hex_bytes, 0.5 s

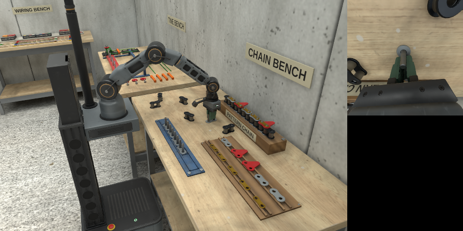R 183 739 1345, 0 100 -1, -47 0 88, 11. Base. Camera 770, -2 47 88, 100 4 0

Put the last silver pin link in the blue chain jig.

8107F263180980B79DFFF800800800
